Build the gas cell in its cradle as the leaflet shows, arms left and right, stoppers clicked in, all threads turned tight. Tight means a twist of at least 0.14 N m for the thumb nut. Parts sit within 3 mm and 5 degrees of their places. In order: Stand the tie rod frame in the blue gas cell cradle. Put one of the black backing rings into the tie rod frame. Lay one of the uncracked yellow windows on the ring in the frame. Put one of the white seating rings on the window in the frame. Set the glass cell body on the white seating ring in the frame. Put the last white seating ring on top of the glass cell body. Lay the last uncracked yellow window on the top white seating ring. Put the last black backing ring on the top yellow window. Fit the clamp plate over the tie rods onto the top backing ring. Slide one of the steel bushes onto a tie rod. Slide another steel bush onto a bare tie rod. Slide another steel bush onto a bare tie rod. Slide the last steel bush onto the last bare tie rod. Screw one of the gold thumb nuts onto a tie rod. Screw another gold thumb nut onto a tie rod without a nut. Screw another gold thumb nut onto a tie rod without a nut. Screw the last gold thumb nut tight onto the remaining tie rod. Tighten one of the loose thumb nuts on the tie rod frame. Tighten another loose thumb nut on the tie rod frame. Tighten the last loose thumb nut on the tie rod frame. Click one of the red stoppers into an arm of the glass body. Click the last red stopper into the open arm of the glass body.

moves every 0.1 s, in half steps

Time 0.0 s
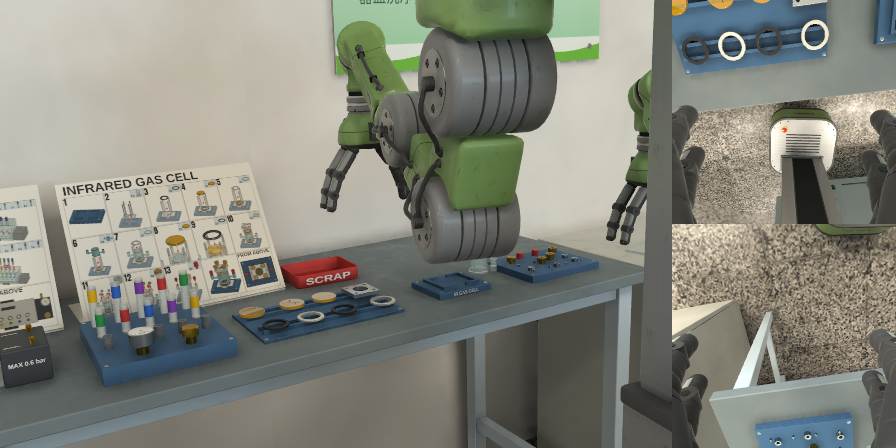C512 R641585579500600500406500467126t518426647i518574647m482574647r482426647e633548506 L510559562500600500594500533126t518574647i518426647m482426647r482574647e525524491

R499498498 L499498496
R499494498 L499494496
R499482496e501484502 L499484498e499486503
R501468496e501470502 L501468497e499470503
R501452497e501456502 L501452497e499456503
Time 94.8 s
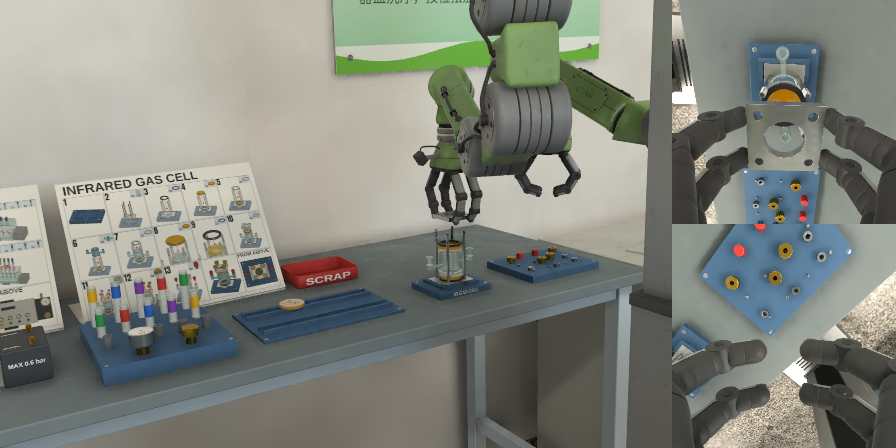C512 R605574622500600500595500470022t519481631i518519631m482519631r482481631e643535559 L554580614499600500454500589052t519535646i518466646m482466646r482534646e559537539

hold
hold
L496506495
L494514494
L491520493499500498500
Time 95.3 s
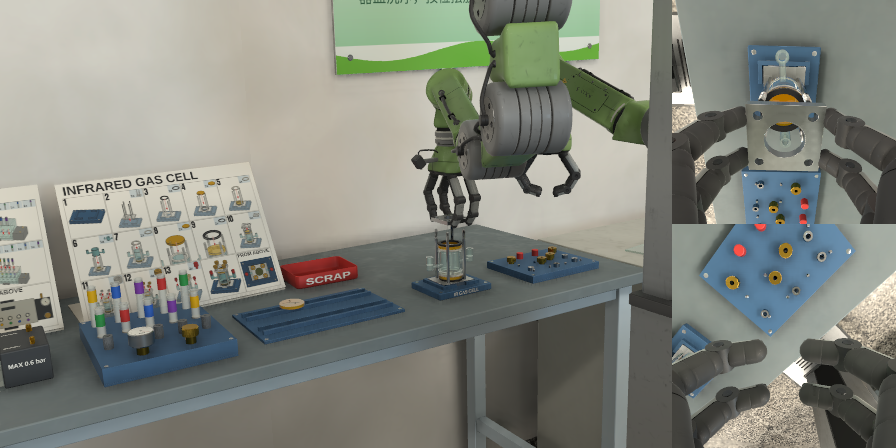C512 R605574622500600500595500470022t519481631i518519631m482519631r482481631e643535559 L553582613500600500454500589052t519535646i518466646m482466646r482534646e559538539

L492518494
L494510496502500499500
hold
hold
hold
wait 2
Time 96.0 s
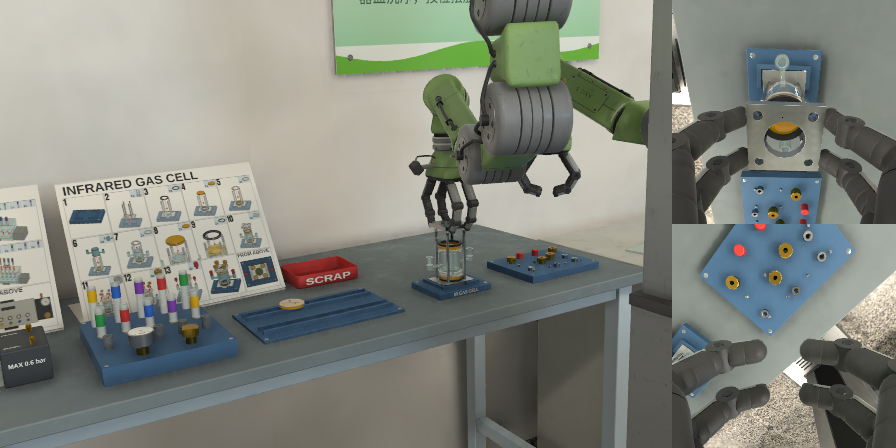C512 R605574622500600500595500470022t519481631i518519631m482519631r482481631e643535559 L552584613500600501454500589052t519535646i518466646m482466646r482534646e558540538

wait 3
L501500496
L501502496
L499506498
L499508498
L499510498
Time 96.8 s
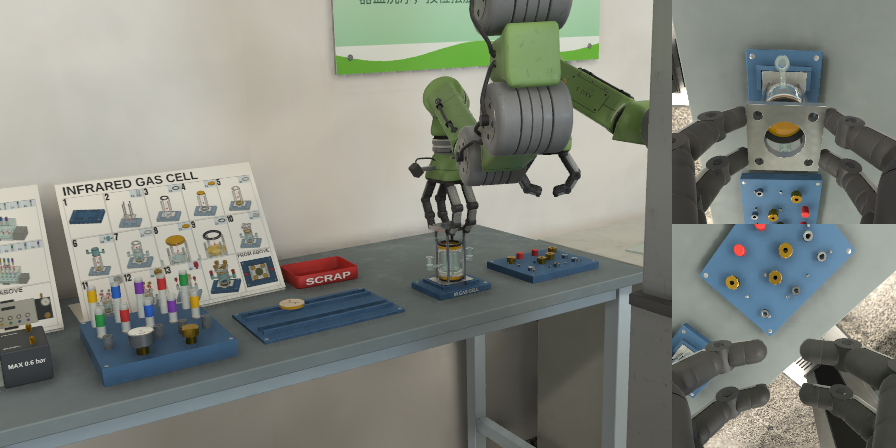C512 R605574622500600500595500470022t519481631i518519631m482519631r482481631e643535559 L552585613500600501454500589052t519535646i518466646m482466646r482534646e558540538

L501510497
L501512497
L499498498
hold
hold
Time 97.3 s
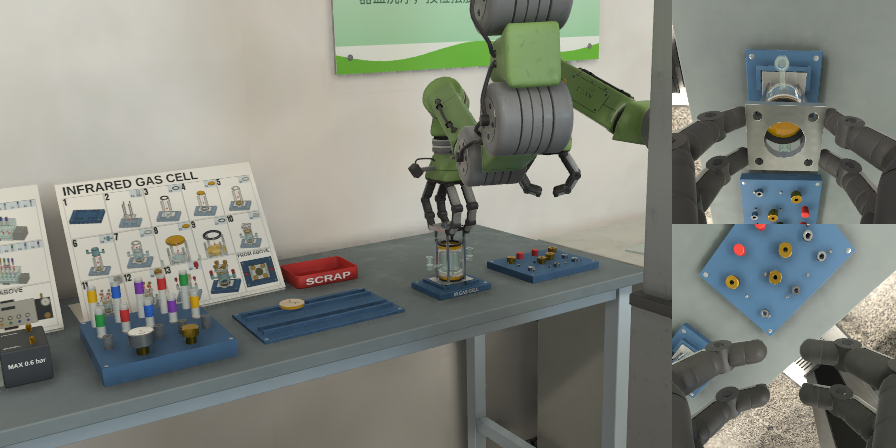C512 R605574622500600500595500470022t519481631i518519631m482519631r482481631e643535559 L552585613500600501454500589052t519535646i518466646m482466646r482534646e558540538

L501500497
hold
hold
L501496496
L501490497
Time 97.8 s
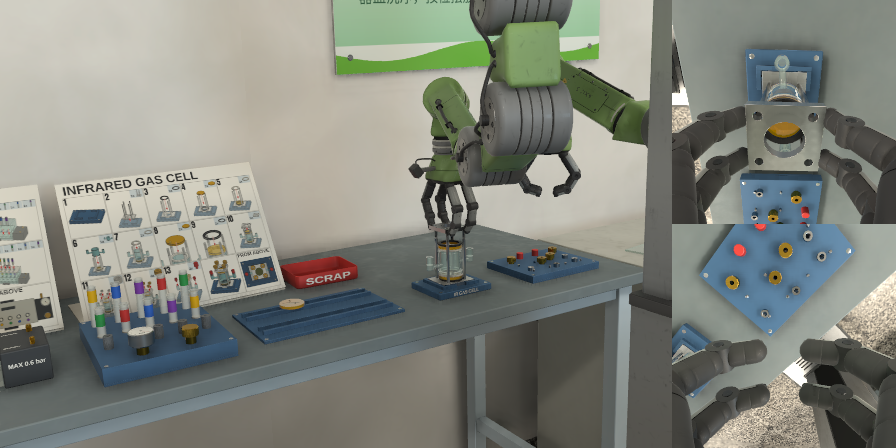C512 R605574622500600500595500470022t519481631i518519631m482519631r482481631e643535559 L552585613500600501454500589052t519535646i518466646m482466646r482534646e558540538

L506480498498500501500
L510474499
L511476500
L508482499
L506488498
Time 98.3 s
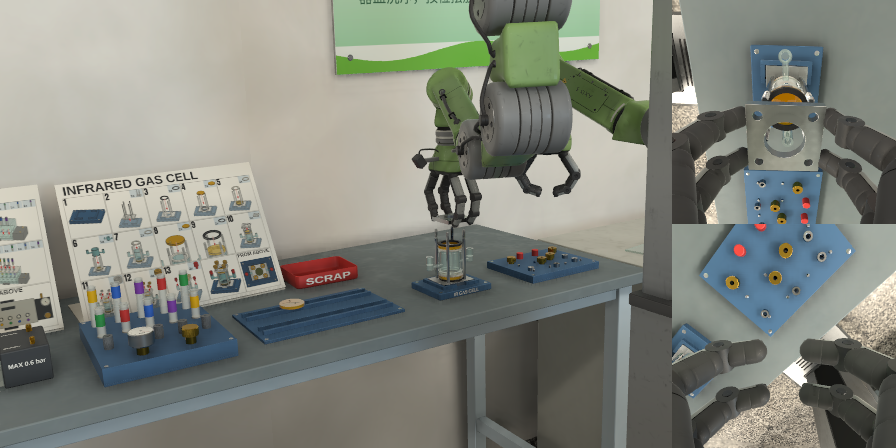C512 R605574622500600500595500470022t519481631i518519631m482519631r482481631e643535559 L554580613500600500454500589052t519535646i518466646m482466646r482534646e559537539

hold
hold
hold
L496506499
L493514498500502500500
L490518497
